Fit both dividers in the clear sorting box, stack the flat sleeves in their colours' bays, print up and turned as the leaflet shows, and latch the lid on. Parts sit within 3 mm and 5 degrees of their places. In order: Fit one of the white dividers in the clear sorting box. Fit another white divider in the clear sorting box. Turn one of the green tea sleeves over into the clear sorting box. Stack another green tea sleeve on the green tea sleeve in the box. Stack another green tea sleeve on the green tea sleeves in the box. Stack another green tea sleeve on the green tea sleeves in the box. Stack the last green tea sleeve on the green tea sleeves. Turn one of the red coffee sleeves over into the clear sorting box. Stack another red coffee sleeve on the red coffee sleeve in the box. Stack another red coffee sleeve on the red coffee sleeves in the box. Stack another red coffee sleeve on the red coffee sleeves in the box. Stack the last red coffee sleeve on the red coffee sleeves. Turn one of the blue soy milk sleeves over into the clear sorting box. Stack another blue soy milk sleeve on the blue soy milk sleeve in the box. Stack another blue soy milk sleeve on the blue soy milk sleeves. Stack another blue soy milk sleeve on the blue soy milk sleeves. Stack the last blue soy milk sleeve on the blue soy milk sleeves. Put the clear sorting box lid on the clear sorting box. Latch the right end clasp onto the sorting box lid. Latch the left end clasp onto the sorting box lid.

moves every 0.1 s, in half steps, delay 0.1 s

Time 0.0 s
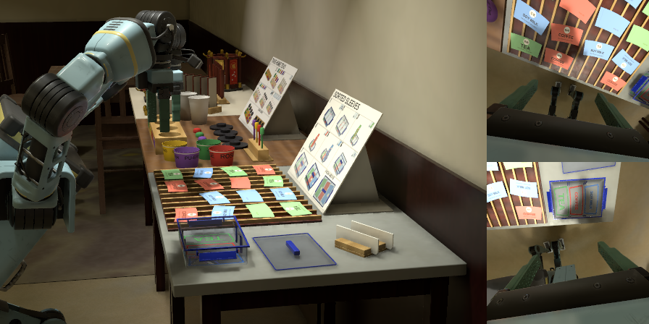C514 R455584668499600500533500406110e411561613 L452596768500600499533499406110e400578812

hold
R500496500 L500494500
R497484500e493482501 L497484500e496484498
R496470498e489464499 L496468498e492468496
R496456498e487450500 L496456498e489456493
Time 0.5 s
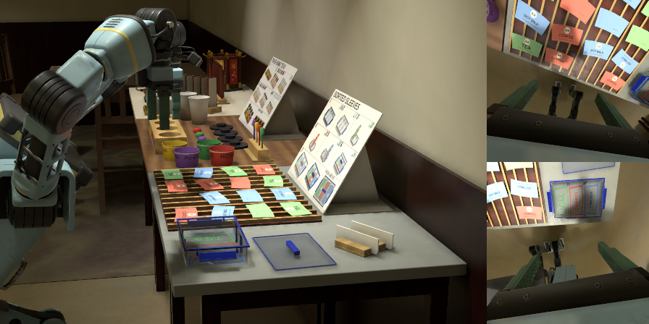C514 R454581668499600500533500406110e411559613 L451594768500600499533499406110e400576812

R497450500e488448504 L499450498502500499500e491452489
R500446500502500499500e489448506 L502448499e493452488
R500452500e491450505 L500452500e493456491
R500458500e494454502 L500458500e492458493
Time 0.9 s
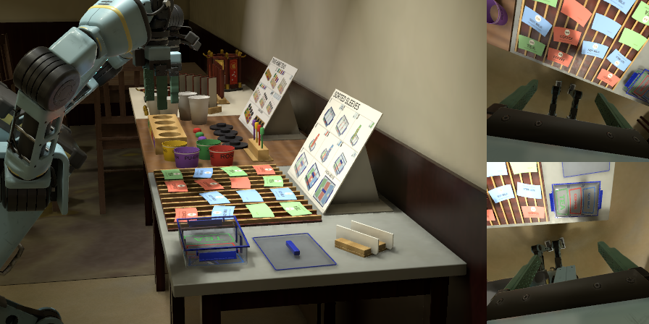C514 R454570668500600500533500406110e408548614 L451582768501600500533499406110e398566809

R501462502e495456504 L501460502e493460495
R501460502e495456504 L501460502e494460492
R500462500e497458505 L500462500e494460492
R502462499e497458505 L500462500e495462494
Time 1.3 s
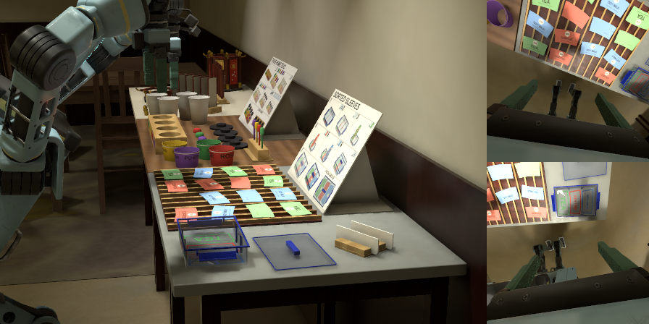C514 R454561668500600500533500406110e407538615 L451573768501600500533499406110e396557808

R503464500e498458504 L502464499e495462494
R501460502e498458504 L503462500e495460494
R501460502e498458504 L501460502e495460494
R502462499498500501500e498458504 L501462502e495460494
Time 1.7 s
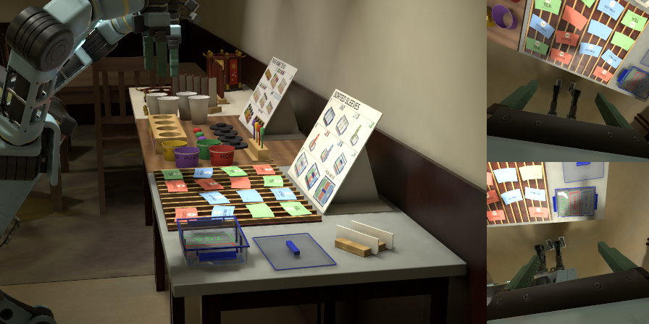C514 R454553668500600500533500406110e406529615 L451565768501600500534499406110e395548806

R503468500e498462501 L503470500498500501500e495462497
R503480500e502470499 L503480500e497472500
R503494500
hold
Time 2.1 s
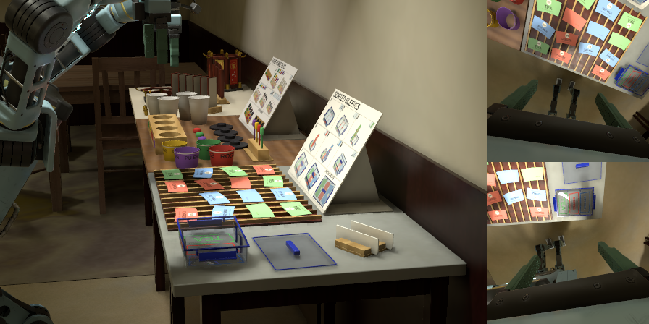C514 R454547668499600500533500406110e406521616 L451559768500600499533499406110e394540805

L500500500
hold
hold
B500500499
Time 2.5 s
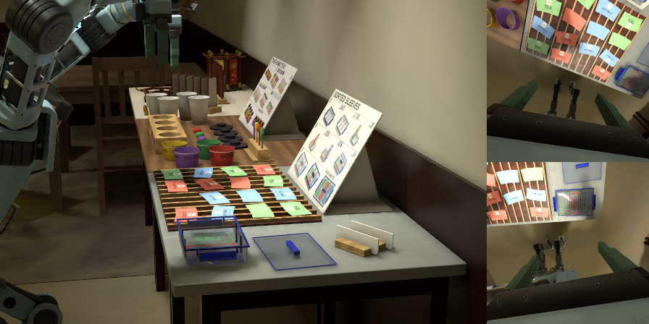C514 R455547668499600500533500406110e406521616 L451560768500600499533499406110e394541805

B503498493
B509495483
B515492471
B520489460
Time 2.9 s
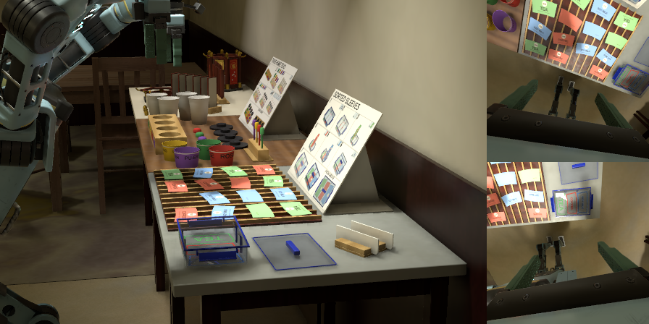C514 R455547664500600500530500405110e406521614 L455559764500600499530499405110e398541804

B525486449
L502500499 B529484440
R502500499 B532482433
B534480428
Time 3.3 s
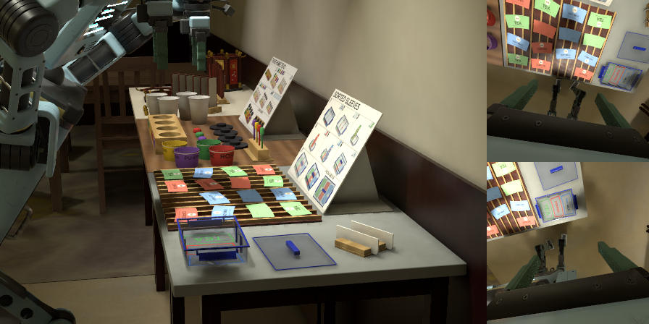C514 R460547643499600500514500401110e403521602 L476559741500600499515499401110e423541791

B536478424
B537477422
B537477421
B536478423
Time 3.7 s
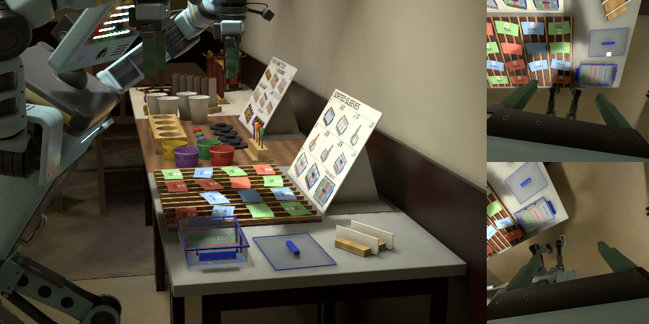C514 R460547611499600500491500400110e395521586 L498560704499600499492499400110e457541765

B535480427
B533482432
B529483439
B525485448
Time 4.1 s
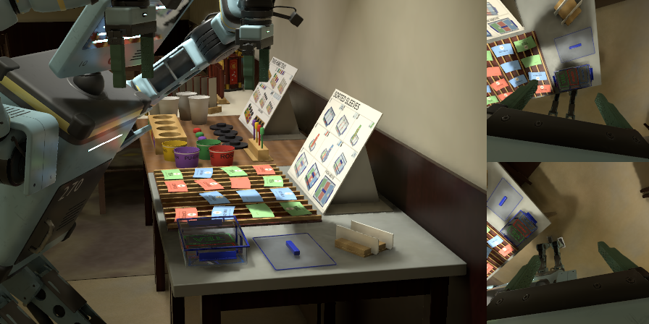C514 R453547583499600500470500405110e384521572 L510560665499600499470499404110e484541733

B521488457
B516491467
B510495478
B505498490
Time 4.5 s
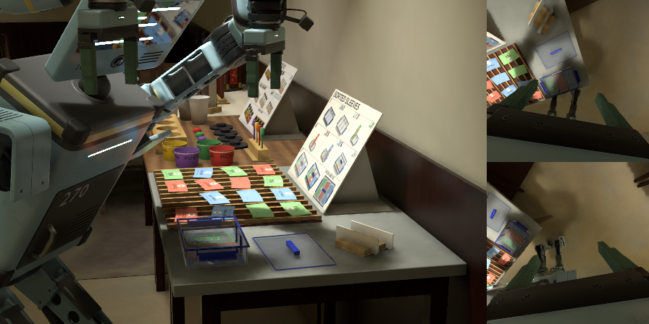C514 R447547568499600500459500409110e376521564 L513560642499600500459499409110e497541710

hold
hold
hold
hold
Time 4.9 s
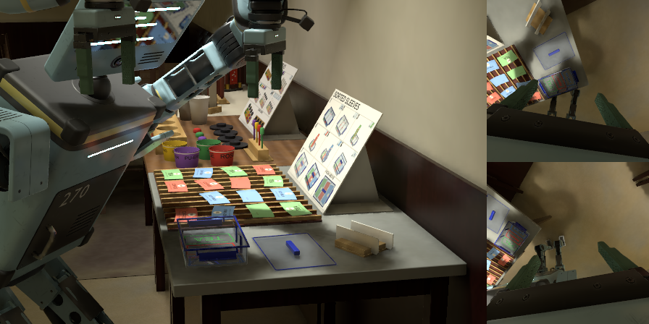C514 R446547567499600500458500409110e375521563 L513559641499600499458499409110e498541707

hold
hold
R496498498500502500500
R492498493500504497500
R487498487500506497500
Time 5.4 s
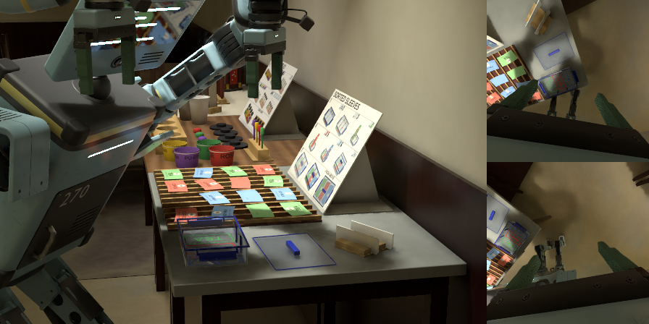C514 R446547567499600500458500409110e375521563 L513559641499600499458499409110e498541707

R482496484499508496500
R476496483501510494500
R471496480501512494500
R467496475501514494500e461510496
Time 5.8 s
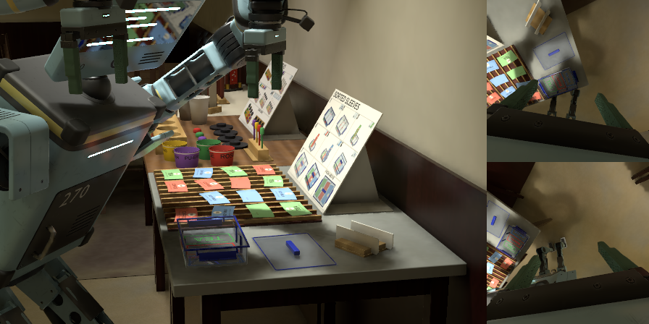C514 R442546564503600500452501412110e370523562 L513559641499600499458499409110e498541707

R465498472501516492500e456512497
R462500472503518490500e453520492
R458502470503518490500e452526487
R457504468505518491500e452530487
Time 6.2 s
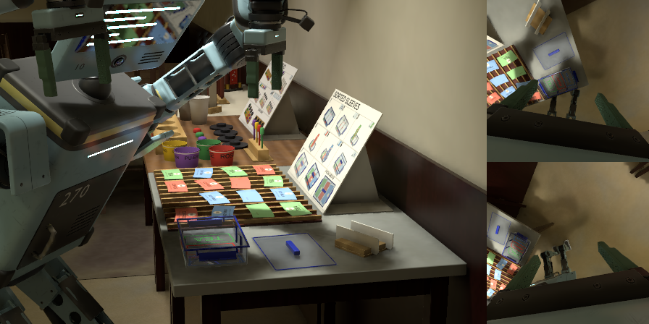C514 R435546558509600501442506418110e361526560 L513560641499600499458499409110e498541707

R454508468505518491500e450534486
R454512468506520488500e449540484
R456516471507520487500e448546483
R458522472508520488500e452550482
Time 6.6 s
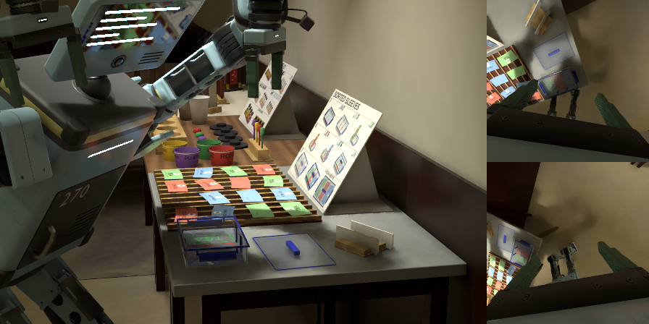C514 R425548551517598503432514428110e350534557 L513559641499600499458499409110e498540707

R459526474510518490500e457554481
R464530477511516488500e463560479
R472532481511514488500e468564477
R479536483511514488500e474566474
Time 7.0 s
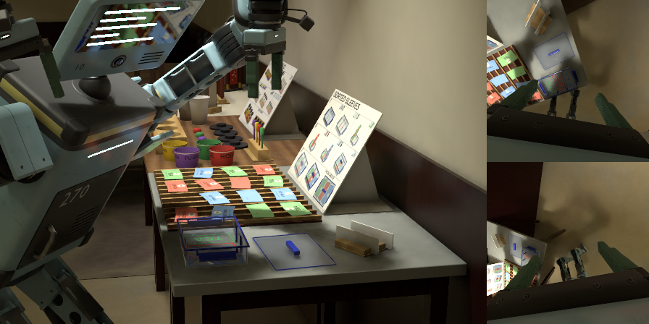C514 R416553546527596507425525439110e340546553 L513559641499600499458499409110e498541707

R487538487511512488500e482568474
R495538494511508488500
R503536500511506491500
R511534504511504491500
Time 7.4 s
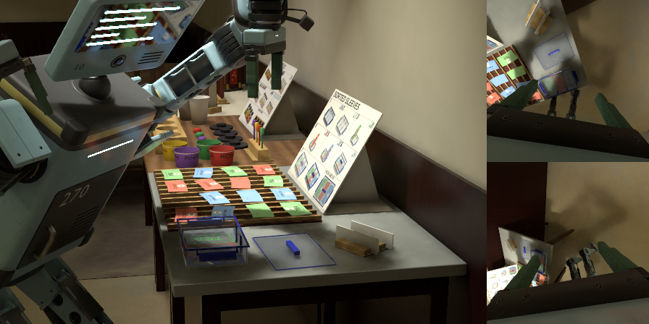C514 R413561544537592512423537448110e336561547 L513559641499600499458499409110e498541707

R519532511510504490500e519566469
R528536513509500493500e532562467
R543550512510494500500e542554466
R556562512511488504500e551548464
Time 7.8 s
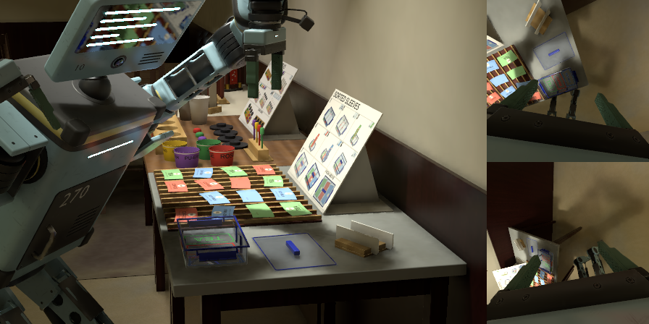C514 R417568546543589518425546453110e340575540 L513559641499600499458499409110e498541707

R562568517511484507500e559544468
R566564524506484508500e566540473
R566560534505482509500e571532474 Le500500500
R574550541503482507500e578524476
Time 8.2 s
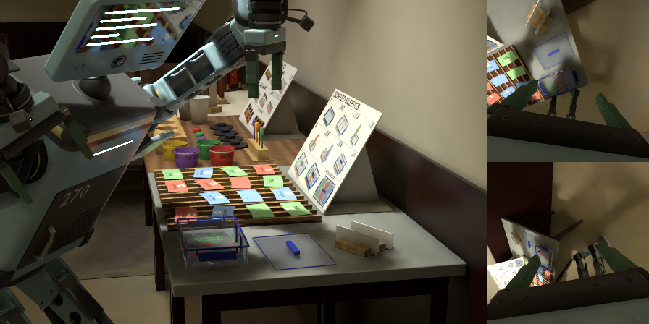C514 R430582549536589528428546448110e352585534 L513559641499600499458499409110e498541707

R582542545501484504500e585518478
R587538551500484503500e590512484
R582532555495484504500e589500490
R577528558493484503500e586490495
